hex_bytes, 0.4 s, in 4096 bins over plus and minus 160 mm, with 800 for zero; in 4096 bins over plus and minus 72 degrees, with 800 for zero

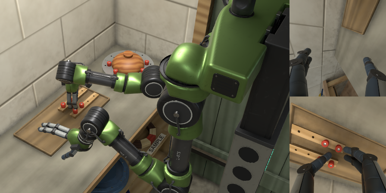R -262 1102 1215, 1 100 0, -4 0 -100, 28, tips 0 -23 146, 12 22 147, -12 22 146. L -279 1001 887, -84 46 28, 44 89 -15, 126, tips 0 75 145, 12 -74 147, -12 -74 147. Base. Camera 1180, 3 65 76, 100 -4 0

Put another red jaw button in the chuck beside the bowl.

7F78018478017FF7F9C69800800800800800800800800800800800800800800800000800800800800800800800800800800800800
